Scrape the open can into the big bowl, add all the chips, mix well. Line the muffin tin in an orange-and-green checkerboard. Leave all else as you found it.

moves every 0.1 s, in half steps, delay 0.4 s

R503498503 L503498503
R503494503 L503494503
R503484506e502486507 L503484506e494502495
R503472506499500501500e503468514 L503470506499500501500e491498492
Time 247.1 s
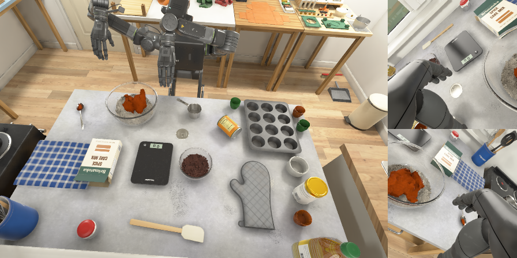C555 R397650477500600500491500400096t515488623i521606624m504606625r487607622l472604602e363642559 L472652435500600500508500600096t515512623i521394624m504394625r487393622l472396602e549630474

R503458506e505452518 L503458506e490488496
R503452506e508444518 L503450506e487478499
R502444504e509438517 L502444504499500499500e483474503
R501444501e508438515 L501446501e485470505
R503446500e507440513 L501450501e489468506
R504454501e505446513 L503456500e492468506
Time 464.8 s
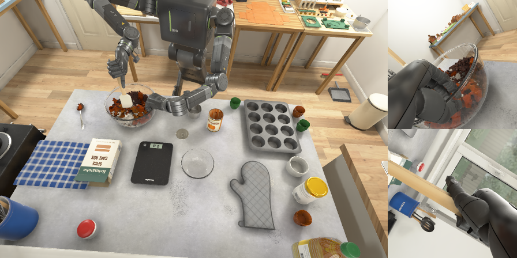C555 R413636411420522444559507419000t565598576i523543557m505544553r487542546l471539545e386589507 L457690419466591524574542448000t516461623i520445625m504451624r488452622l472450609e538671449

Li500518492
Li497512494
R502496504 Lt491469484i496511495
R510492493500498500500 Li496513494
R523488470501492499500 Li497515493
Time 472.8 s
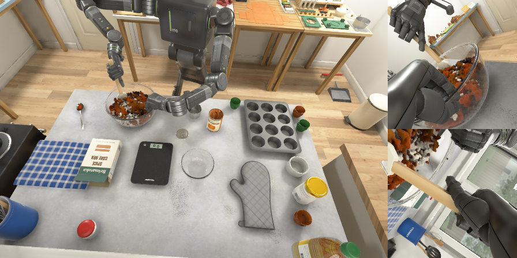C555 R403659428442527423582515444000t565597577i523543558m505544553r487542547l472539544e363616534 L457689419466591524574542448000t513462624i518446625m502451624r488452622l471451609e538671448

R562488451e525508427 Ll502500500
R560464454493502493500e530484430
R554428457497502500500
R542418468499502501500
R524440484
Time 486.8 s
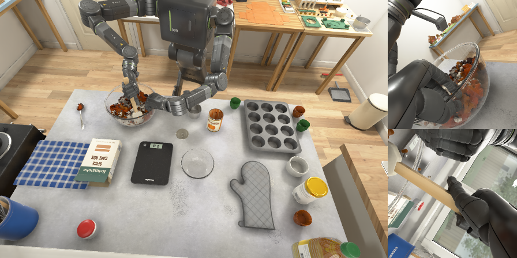C555 R424660401441529425581517444000t562599576i523544559m505545554r487542547l472538544e379614503 L456689419466591524574542448000t515462624i524445626m502451624r488452622l473451609e537671449

R469418559499500501500
R473396555496498502500 Lt503467483m500511494r501505497
R473392557494498500500
R464408573494498497500
R456438588496500496500e468488618
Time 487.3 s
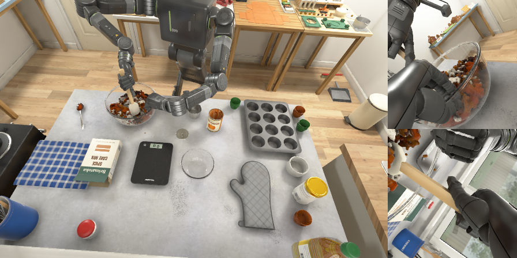C555 R416655416441531426580519444000t563598576i523545560m506545554r488542547l472538544e371608517 L456690419466591524574542447000t517461623i517447625m505450625r488452622l473450610e537671449

R460494578504500501500e477506591
R473544555510500507500e487516548 Li503518492r500503499
R492584517513500507500e494530495
R505598494e499534466
R512590484500502500500e496544461 Lt502466482l499502499
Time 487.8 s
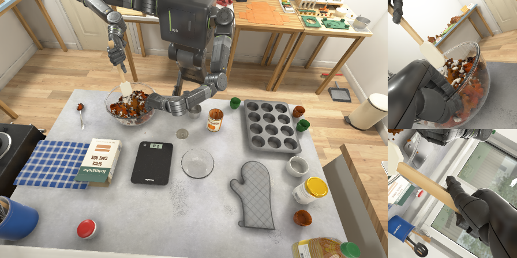C555 R407635433442528424581515444000t564598576i523544559m506545553r488542547l472538544e364603542 L457689419466591524574542447000t516461624i517447625m502451625r488453621l472450610e537671448

R511570488493500496500
R510546490486500492500
R511534488481500491500
R515520481476500488500
R518512473474500487500 Lt500466482i500517492l499501500
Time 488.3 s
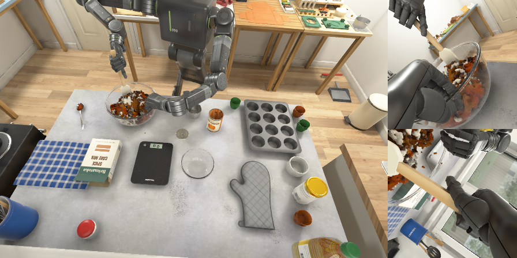C555 R406654435441530425581520445000t565598576i523544559m506545553r488542547l472538544e363612537 L456689419466591524574542447000t517461624i520447625m502451625r487453622l473450609e537671448

R526506458477500487500
R532502445480504489500
R534492438484516491500
R532478440490530490500e541506401
R528442447497538494500e549472401 Le499500501
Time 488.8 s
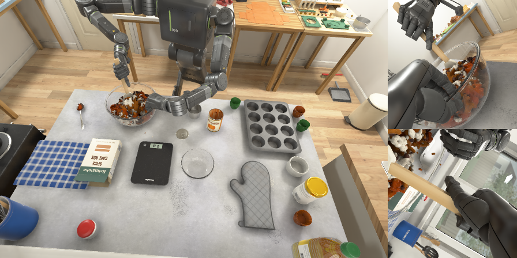C555 R409660430443524421582505443000t566597577i523543557m505544553r487542547l471539544e363622532 L457689419466591524574542447000t517462624i520447625m502452625r487454621l472451609e537671448

R526410455501540499500e554448408
R523394464503542500500e563434416 Lt499465482
R522390468503540500500e566434425
R515428481503526500500
hold
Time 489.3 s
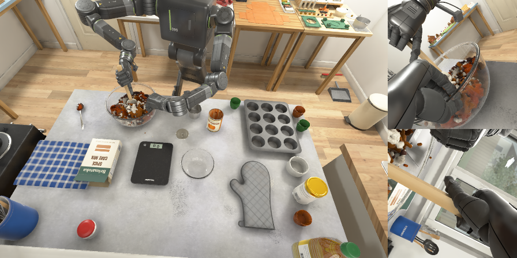C555 R415655417431524432571502429000t566596577i523542557m505544553r487542547l471539545e373618511 L457689418466591524574542447000t517462624i520447625m502452625r487454621l472451609e538671448

R499492504
Lt498466482m503510494r501501499l500501500
R499496504499500499500
hold
hold
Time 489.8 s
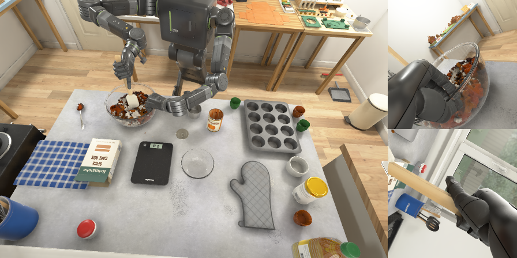C555 R418639412418526449554505416000t565597576i523543557m505544553r487542547l471539544e381609501 L457689419466591524574542447000t517461624i520447625m502452625r487454621l472451609e538671448

hold
hold
Lt497466481m501510494r500501500l500501499
hold
Lm500509495
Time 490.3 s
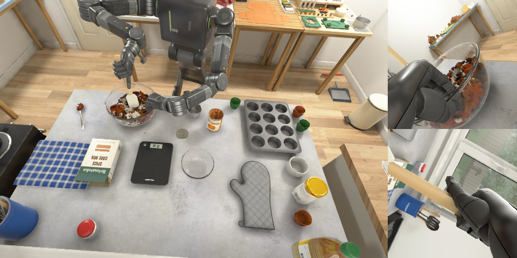C555 R418638412418526449554505416000t565597576i523543557m505544553r487542547l471539544e381609501 L457689419466591524574542447000t517461624i520447625m504451625r488454621l472451609e538671448

hold
hold
R482480461503520503500 Ll501501500
R465470423504536504500
R472496419497532503500
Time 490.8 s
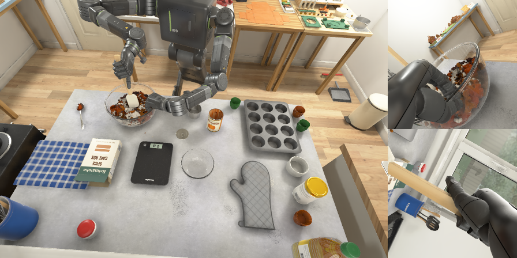C555 R418638412418526449554505416000t565597576i523543557m505544553r487542547l471539544e381609501 L457689419466591524574542447000t518461624i520447625m507451625r488454622l472451609e538671448

R488542445489514503500e537530461
R497582483487502502500e514546480 Lt496466482i500518491m499511494
R498594511
R501588523501500499500
R501570520508500500500
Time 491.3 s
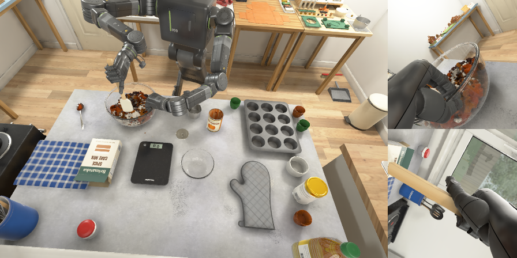C555 R413637400410525464538506408000t565598576i523543557m505544553r487542547l471539544e391611492 L457689419466591524574542447000t518461623i520447625m506450625r488453622l473451609e538671449

R500552517516500501500
R499542521521498501500
R499530530527500501500
R500524538531500499500
R502518554530500501500e490480510
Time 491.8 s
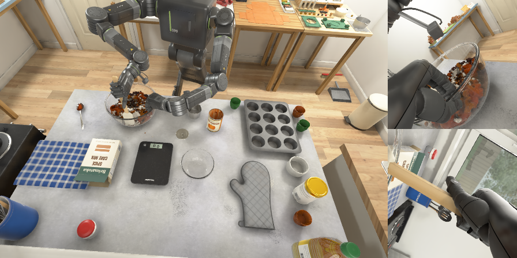C555 R413656401410524464538504407000t564598576i523543557m505544553r487542547l471539544e391620491 L457689419466591524574542447000t517461624i519447625m505451625r488453622l473451609e538671448

R502512568524498501500
R502502579517498502500 Lt495466481m500511493l502502499
R501484581
R501450575506498503500
R502416568501498501500e477452533
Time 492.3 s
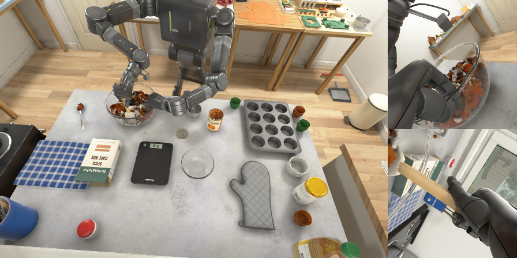C555 R413661409410530469538519409000t562599576i523545560m505545554r488542547l472538544e388618493 L457689419466591525574542447000t517461624i519447625m505451626r488453622l473451610e538671448

R503396564497500500500e481440535
R503392564497500500500
R504412581496500502500
R503440599496500502500
R503492590503500500500
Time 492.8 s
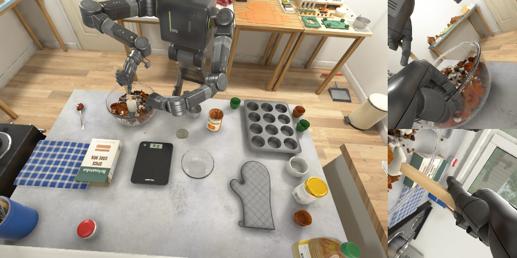C555 R413651426410530468538519410000t564598576i523545559m506545554r488541547l472538544e381610501 L457689419466591525574542447000t517461624i519447625m504450625r487453622l473450610e538671449

R502542562511502500500e490512507
R502582521514502500500e504530484
R503598494e509548473
R501592484500500500500e506554476
R501572487490500499500e507548481
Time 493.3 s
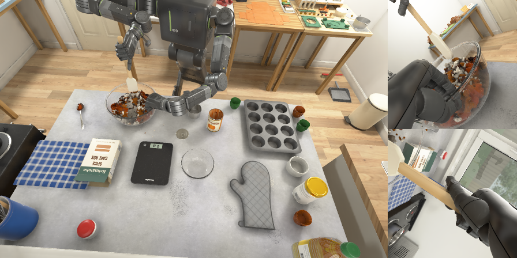C555 R414637446410529467539518410000t564598576i523544559m506545553r488541547l472538544e376605509 L457689419466591524574542447000t516461624i519447625m504450625r487453622l473450610e537671448

R501550487483500500500e502538486
R501536484479500499500e508532486
R501520476475500501500
R499512466472500501500
R499506452472500501500
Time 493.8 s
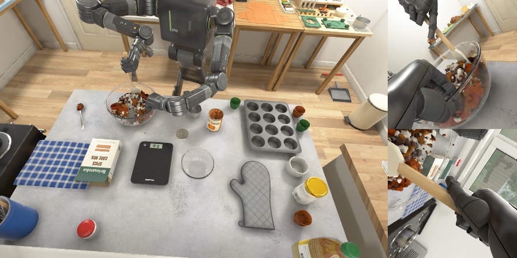C555 R414657445410530468538519409000t565597576i523544559m506545553r488542547l472538544e378616504 L457690419466591524574542447000t516461624i519447625m504450625r487453622l473450610e537671448

R497504436475504501500
R497494431480516501500
R495478432487530499500
R497444442494538497500e554486449 Lt495466481l501501499
R497412451500542497500e557466452
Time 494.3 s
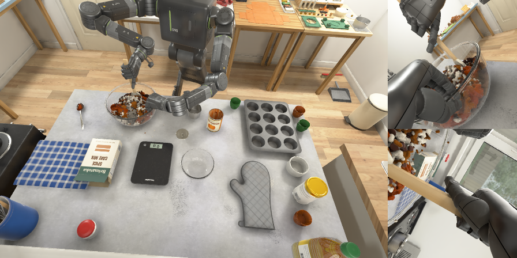C555 R414661437410524463539504408000t566596577i523542557m505544553r487542547l471539545e380620501 L457689419466591524574542447000t516461624i519447625m504451625r488453622l473450610e537671448

R499390458500542497500e557454457
R493388458503540497500e558452462
R460410449506538500500e547458473
R428436440504536501500
R429490444496524504500
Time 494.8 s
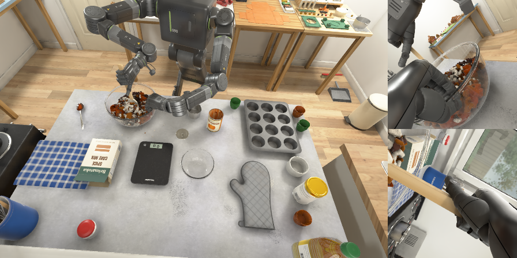C555 R413651423404525488514505401000t565597577i523542557m505544553r487542547l471539545e392616490 L457689419466591524574542448000t516461624i519447625m504451625r488453622l473450609e538671448

R456540462487510507500
R485584486487500507500
R503596508492498506500 Ll500501500
R510590518500498500500e501546496
R509572517508498494500
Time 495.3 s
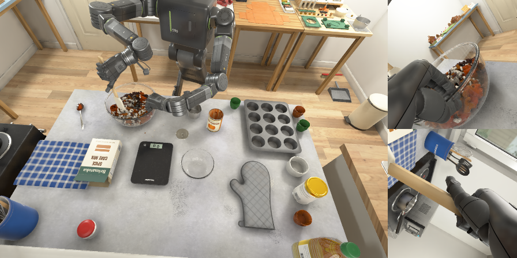C555 R402637411404525515486506401000t564598577i523543557m505544553r487542547l471539544e400613485 L457690419466591524574542448000t516461624i519447625m504451625r488453622l473450609e538671448

R506552517514498491500
R509540520518498490500
R512528525524500487500
R516520532528500485500
R525516546526498486500
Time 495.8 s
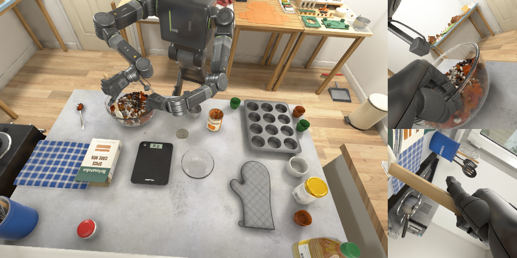C555 R402657412404524514486504401000t563598576i523543557m505544553r487542547l471539544e400623484 L457689419466591524574542448000t516461624i519447625m504451625r488453622l472450609e538671449

R534512560522498488500
R539500570e494486503
R540482568e499458501 Le497498497
R539446564506498500500e507426501
R534416557501498501500e516390507
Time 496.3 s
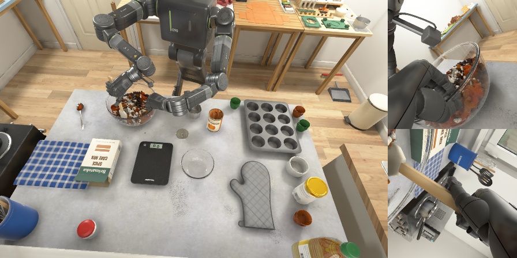C555 R406661418407531518488519403000t562599576i523545559m505545554r488542547l472538544e398624485 L457690419466591525574542447000t516461624i519447625m504451625r488453622l472450609e538671449

R531394554497498503500e523366516 Lt494465481i500517492l502502499
R531394554497500503500e532362525
R543410571496500502500e546368530 Li499516493
R552438588496500502500e560376532 Li495513494m501510494l499501500
R548492581503500497500e559418520
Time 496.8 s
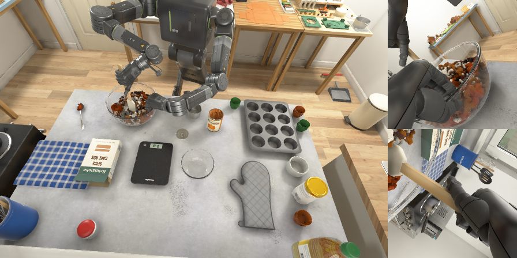C555 R415651432406530518488519403000t564598576i523545559m506545554r488542547l472538544e400604487 L457689419466591525574542447000t516461624i520447625m504451625r487453622l472450610e538671448

R533542556511502494500e550460503
R509584520513502493500e543494483 Lt493465480i498517492r501503499l501503499
R493600496508502494500e533522471
R488592486499502499500
R491574489492500503500
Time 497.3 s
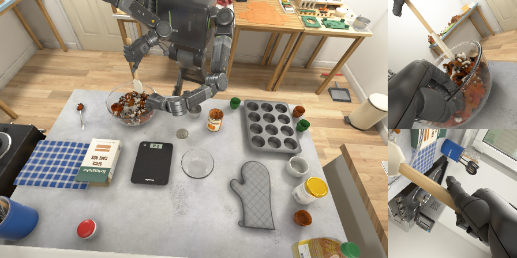C555 R426637449406529516488517402000t564598576i523544559m506545553r488542547l472538544e413580492 L457689419466591524574542448000t517461624i521446625m505450625r487452622l472449610e538671448

R491548489485498508500
R488532489482500510500 Li497516493l502502499
R485520481476500513500
R481510474475500515500e515530481
R472506457475500515500e507530484 Li499518492l503502499
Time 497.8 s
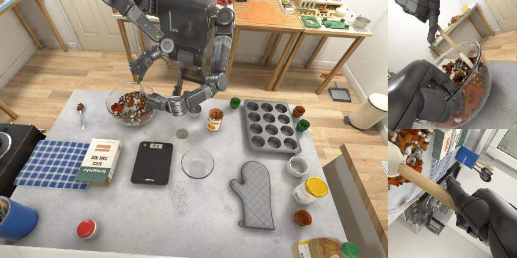C555 R425658448406529518487519403000t565597576i523544558m505545553r488542547l472538544e419587485 L457689419466591524574542447000t517461624i523446625m505451625r488453622l473450610e538671448

R463504446479504513500e504526487
R460494443483516509500
R460478446487530505500 Li502519491m500512493l500501499
R465444453492538500500
R470412458497540497500 Ll499500500
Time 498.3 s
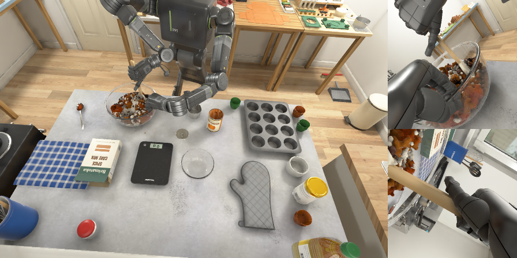C555 R421661441404523513487503401000t567596577i523542557m505544553r487542547l471539545e420593482 L457689419466591524574542448000t515461624i518446625m505450625r488453622l474450609e538671448

R473392464498540496500 Li500518491m498513492l499499500
R476392470498540496500
R485428483497526497500 Lt495465480l499501500
R493466496496510502500 Li501519491l500501500
hold
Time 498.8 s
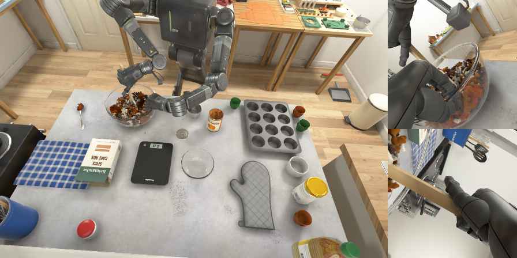C555 R413651430410525537463504407000t565597577i523542557m505544553r487542547l471539545e421591482 L457689418466591524574542448000t516461624i520446625m507450625r488454622l474450609e538671448

hold
R499498504500500500500 Li499518492m500512493
hold
hold
Lt496466481i500520491m503509495
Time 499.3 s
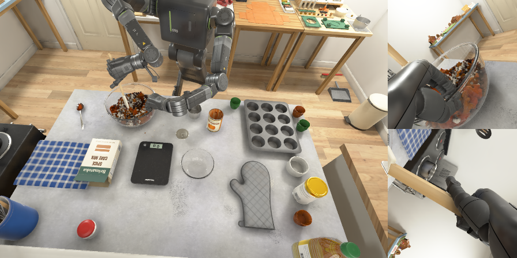C555 R411639427417526549450504413000t564598577i523543557m505544553r487542547l471539544e422590482 L457689419466591524574542448000t516461624i521446625m505450625r488453622l473450609e538671448

hold
hold
R499498504501500499500 Li498518491m502510494l499501500
hold
Lt495465480i497517492
